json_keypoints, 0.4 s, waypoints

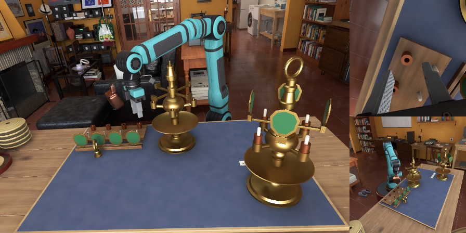R 616 -290 954, 0 0 -100, 64 77 0, 42. Base. Camera 1421 155 1405, -83 -28 -47, -28 96 -8
{"arm": {"points": [615.8, -290.0, 1074.3, 596.6, -313.8, 954.3, 635.9, -266.2, 954.4]}, "base": [0.0, 0.0, 0.000]}

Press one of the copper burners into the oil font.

{"arm": {"points": [613.8, -292.6, 1045.0, 594.7, -316.4, 924.9, 633.5, -268.4, 925.0]}, "base": [0.0, -0.1, 0.000]}
